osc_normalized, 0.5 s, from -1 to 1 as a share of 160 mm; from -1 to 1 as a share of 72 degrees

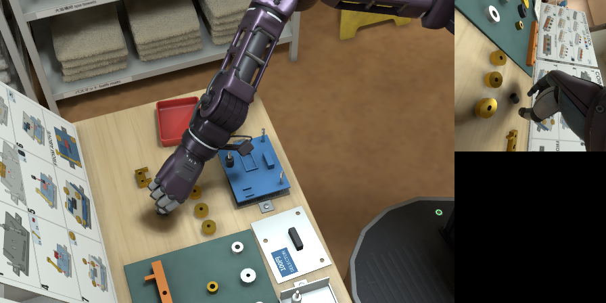R 679 -99 893, 47 -30 -83, 58 81 3, 17, tips 13 19 104, 13 59 106, 5 37 62, -8 34 55, -18 33 50. Base. Camera 766 552 1923, -18 -56 -81, -94 34 -3

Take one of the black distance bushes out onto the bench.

[0.033, 0.031, -0.162, -0.052, -0.034, 0.025, 0.58, 0.000, 0.000, 0.000, 0.000, 0.000, 0.000, 0.000, 0.000, 0.000, 0.000, 0.000, 0.000, 0.000, 0.000, 0.000, 0.000, 0.000, 0.000]
